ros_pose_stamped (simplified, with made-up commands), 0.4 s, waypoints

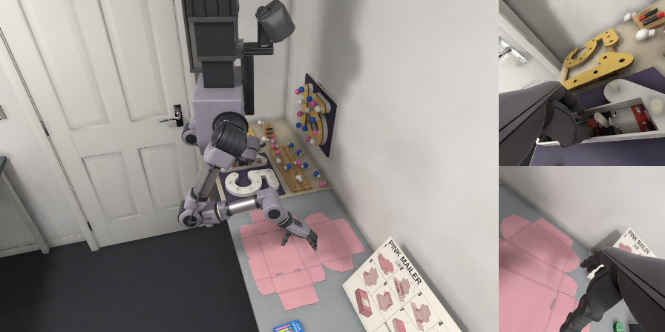R 295 -303 964, 1 -11 -99, 100 8 0, 96, tips 15 -12 123, 26 105 124, 5 106 125, -16 106 122, -40 102 103. L 62 368 835, 0 0 -100, 61 -79 0, 3, tips 14 -33 124, 21 -56 126, 5 -45 65, -12 -42 57, -28 -39 52. Base. Camera 129 -1194 2082, -2 78 -63, 100 1 -2
right_pose: {position: {x: 0.2948, y: -0.3029, z: 0.9642}, orientation: {x: 0.678, y: 0.733, z: -0.040, w: 0.041}}
right_gripper: {position: 0.0960}
right_thumb: {thumb_x: 0.0150, thumb_y: -0.0121, thumb_z: 0.1231}
right_index: {index_x: 0.0259, index_y: 0.1054, index_z: 0.1244}
right_middle: {middle_x: 0.0050, middle_y: 0.1063, middle_z: 0.1253}
right_ring: {ring_x: -0.0161, ring_y: 0.1062, ring_z: 0.1217}
right_little: {little_x: -0.0397, little_y: 0.1020, little_z: 0.1032}
left_pose: {position: {x: 0.0617, y: 0.3678, z: 0.8351}, orientation: {x: 0.947, y: 0.322, z: 0.002, w: 0.001}}
left_gripper: {position: 0.0027}
left_thumb: {thumb_x: 0.0140, thumb_y: -0.0326, thumb_z: 0.1241}
left_index: {index_x: 0.0212, index_y: -0.0558, index_z: 0.1256}
left_middle: {middle_x: 0.0050, middle_y: -0.0447, middle_z: 0.0645}
left_ring: {ring_x: -0.0117, ring_y: -0.0420, ring_z: 0.0572}
left_little: {little_x: -0.0275, little_y: -0.0391, little_z: 0.0524}
base: {forward: 0.0000, left: 0.0000, turn_left: 0.000}

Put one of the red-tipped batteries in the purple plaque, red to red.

right_pose: {position: {x: 0.2950, y: -0.3031, z: 0.9646}, orientation: {x: 0.678, y: 0.733, z: -0.040, w: 0.041}}
right_thumb: {thumb_x: 0.0150, thumb_y: -0.0120, thumb_z: 0.1231}
left_pose: {position: {x: 0.0616, y: 0.3676, z: 0.8344}, orientation: {x: 0.947, y: 0.321, z: 0.002, w: 0.001}}
left_gripper: {position: 0.0056}
left_thumb: {thumb_x: 0.0141, thumb_y: -0.0304, thumb_z: 0.1242}
left_index: {index_x: 0.0212, index_y: -0.0584, index_z: 0.1256}
left_middle: {middle_x: 0.0050, middle_y: -0.0447, middle_z: 0.0644}
left_ring: {ring_x: -0.0116, ring_y: -0.0420, ring_z: 0.0571}
left_little: {little_x: -0.0271, little_y: -0.0385, little_z: 0.0531}
base: {forward: -0.0001, left: 0.0000, turn_left: 0.000}
